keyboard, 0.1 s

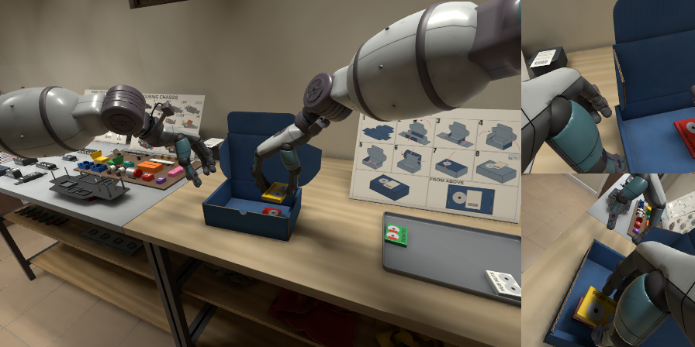R 26 310 560, 0 100 -1, -91 0 42, 48, tips 21 20 153, 30 89 155, 6 89 155. L -175 299 633, 37 92 -11, -22 -3 -98, 64, tips 21 -16 153, 30 -101 155, 6 -101 155. Base. Camera 1279, -2 43 90, 100 4 0

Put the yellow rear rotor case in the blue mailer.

R> a6 f9 w6 q2 x15 L> x1
